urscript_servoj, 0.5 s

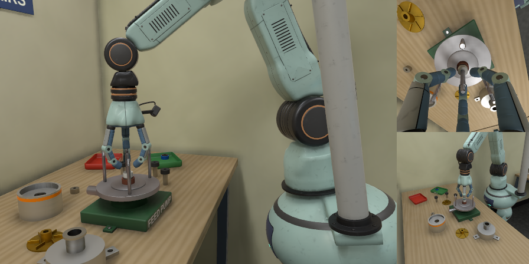R joints -22 8 111 -5 51 -96, 379 150 134, 0 0 -100, -50 87 0, 32, tips 0 -24 146, 21 12 146, -21 12 146. Torso joints 165. Base. Camera 26 799 356, 25 -95 -20, -97 -26 0
servoj([-0.3759, 0.1347, 1.9408, -0.0895, 0.8896, -1.6670])
rq_move(197)
set_thumb([0.000, -0.024, 0.146])
set_index([0.021, 0.012, 0.146])
set_middle([-0.021, 0.012, 0.146])
set_torso([0.165])
set_base([0.000, 0.000, 0.0000])

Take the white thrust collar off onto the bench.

servoj([-0.3711, 0.1742, 1.9725, -0.0941, 0.8149, -1.6644])
rq_move(212)
set_thumb([0.000, -0.020, 0.146])
set_index([0.018, 0.010, 0.146])
set_middle([-0.017, 0.010, 0.146])
